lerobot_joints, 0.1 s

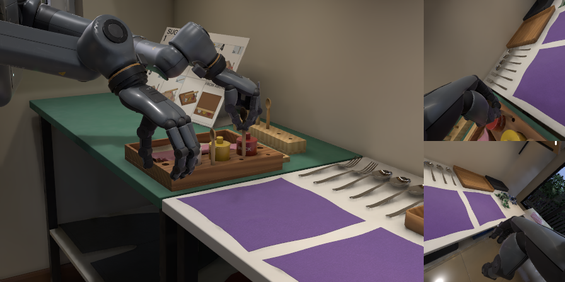R joints 103 136 -122 140 48 -61 76, 412 -489 956, 0 -1 -100, 76 -65 0, 55, tips 16 11 124, 27 82 125, 6 83 125, -16 83 121. L joints 74 8 -68 74 30 -83 72, 632 -157 927, 9 8 -99, -99 9 -8, 0, tips 17 -40 123, 24 -51 124, 6 -55 124, -14 -43 56. Torso joints 599. Base. Camera 294 -1378 1264, 20 94 -29, 98 -21 2
{"right_j1.pos": 102.7, "right_j2.pos": 136.4, "right_j3.pos": -122.3, "right_j4.pos": 140.3, "right_j5.pos": 48.3, "right_j6.pos": -61.1, "right_j7.pos": 76.1, "right_grip.pos": 58, "right_thumb_x.pos": 16.4, "right_thumb_y.pos": 10.8, "right_thumb_z.pos": 123.6, "right_index_x.pos": 26.8, "right_index_y.pos": 82.5, "right_index_z.pos": 124.6, "right_middle_x.pos": 5.6, "right_middle_y.pos": 82.6, "right_middle_z.pos": 124.7, "right_ring_x.pos": -15.8, "right_ring_y.pos": 82.6, "right_ring_z.pos": 121.4, "left_j1.pos": 74.3, "left_j2.pos": 7.9, "left_j3.pos": -67.5, "left_j4.pos": 73.7, "left_j5.pos": 30.0, "left_j6.pos": -83.3, "left_j7.pos": 72.2, "left_grip.pos": 0, "left_thumb_x.pos": 16.9, "left_thumb_y.pos": -39.6, "left_thumb_z.pos": 122.9, "left_index_x.pos": 23.9, "left_index_y.pos": -51.4, "left_index_z.pos": 123.6, "left_middle_x.pos": 5.6, "left_middle_y.pos": -55.3, "left_middle_z.pos": 124.1, "left_ring_x.pos": -13.6, "left_ring_y.pos": -43.1, "left_ring_z.pos": 56.1, "t1.pos": 599.0, "forward.pos": 0.0, "left.pos": 0.0, "turn_left.pos": 0.0}

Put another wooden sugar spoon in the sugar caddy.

{"right_j1.pos": 102.7, "right_j2.pos": 136.4, "right_j3.pos": -122.3, "right_j4.pos": 140.3, "right_j5.pos": 48.3, "right_j6.pos": -61.1, "right_j7.pos": 76.1, "right_grip.pos": 58, "right_thumb_x.pos": 16.3, "right_thumb_y.pos": 10.9, "right_thumb_z.pos": 123.6, "right_index_x.pos": 26.4, "right_index_y.pos": 82.7, "right_index_z.pos": 124.5, "right_middle_x.pos": 5.6, "right_middle_y.pos": 82.8, "right_middle_z.pos": 124.8, "right_ring_x.pos": -15.3, "right_ring_y.pos": 82.8, "right_ring_z.pos": 121.4, "left_j1.pos": 74.5, "left_j2.pos": 7.4, "left_j3.pos": -67.8, "left_j4.pos": 73.0, "left_j5.pos": 30.3, "left_j6.pos": -83.6, "left_j7.pos": 71.8, "left_grip.pos": 0, "left_thumb_x.pos": 17.4, "left_thumb_y.pos": -53.4, "left_thumb_z.pos": 117.9, "left_index_x.pos": 23.9, "left_index_y.pos": -47.3, "left_index_z.pos": 121.9, "left_middle_x.pos": 5.6, "left_middle_y.pos": -47.6, "left_middle_z.pos": 120.3, "left_ring_x.pos": -13.4, "left_ring_y.pos": -42.6, "left_ring_z.pos": 56.5, "t1.pos": 599.0, "forward.pos": 0.0, "left.pos": 0.0, "turn_left.pos": 0.0}
